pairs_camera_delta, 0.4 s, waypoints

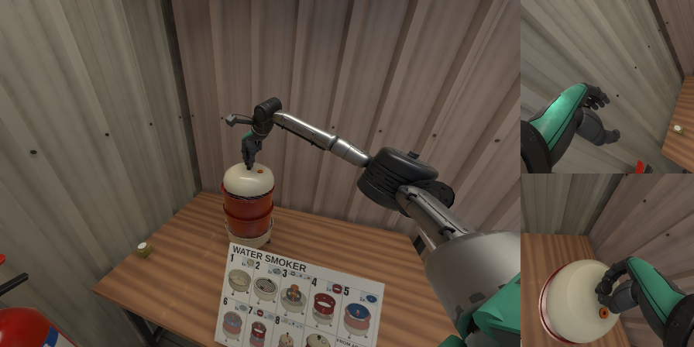R -39 -43 645, -3 89 45, -41 -42 81, 22, tips 16 29 124, 23 67 125, 6 65 125, -10 43 56, -22 42 51. L -504 -73 285, -23 67 71, 48 71 -52, 58, tips 15 -10 124, 21 -83 125, 4 -83 126, -13 -84 122, -27 -86 109. Base. Head -23 26. Camera 689, 2 -88 -47

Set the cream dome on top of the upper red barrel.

R: position x=+0 y=+15 z=+7 rotation rx=+0.3 ry=-1.2 rz=-0.6 grip=-15 thumb thumb_x=+2 thumb_y=+38 thumb_z=-18 index index_x=-1 index_y=-23 index_z=-8 middle middle_x=-1 middle_y=-15 middle_z=-7 ring ring_x=+0 ring_y=+0 ring_z=+0 little little_x=+1 little_y=-1 little_z=+1 | L: position x=+0 y=+0 z=-2 rotation rx=+0.1 ry=+0.1 rz=-0.3 grip=-1 thumb thumb_x=+0 thumb_y=+0 thumb_z=+0 index index_x=+0 index_y=+0 index_z=+0 middle middle_x=+0 middle_y=+0 middle_z=+0 ring ring_x=+0 ring_y=+0 ring_z=+0 little little_x=+0 little_y=+1 little_z=+0 | base forward=+0 left=+0 turn_left=+0.0
